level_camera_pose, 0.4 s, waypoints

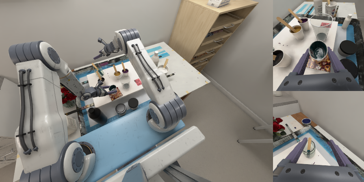R -341 512 692, -80 54 27, 32 0 95, 80. L -197 637 417, 53 63 57, 73 0 -68, 58. Camera 814, 0 85 53, 100 0 0
R415628423420554527532500595080 L451659354553563557573500432058

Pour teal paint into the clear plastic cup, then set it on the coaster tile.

L451662354553563557573500432056
